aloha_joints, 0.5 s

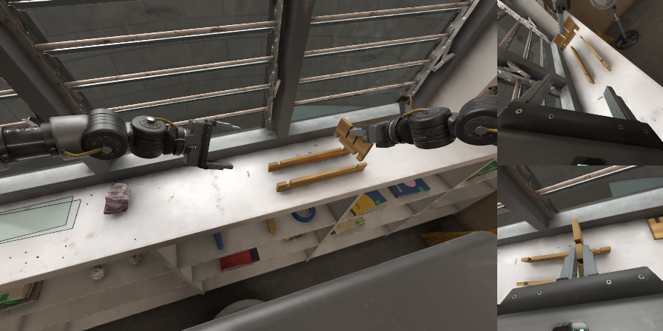R joints 81 90 -93 122 -32 -21 -74, 510 -485 167, 74 12 -66, 9 -99 -7, 11. L joints 90 23 -108 103 -10 6 -157, 517 -83 201, 4 -89 -45, -52 37 -77, 95. Torso joints 923. Base. Camera 123 -21 613, 61 -17 -78, -27 -96 0
[1.574, 0.410, -1.877, 1.794, -0.179, 0.110, -2.745, 0.87, 1.414, 1.568, -1.623, 2.121, -0.557, -0.363, -1.300, 0.10, 0.923, 0.000, 0.000, 0.000]

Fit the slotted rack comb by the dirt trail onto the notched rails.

[1.574, 0.410, -1.877, 1.796, -0.179, 0.108, -2.745, 0.87, 1.282, 1.555, -1.710, 2.067, -0.311, -0.484, -1.420, 0.00, 0.923, 0.000, 0.000, 0.000]
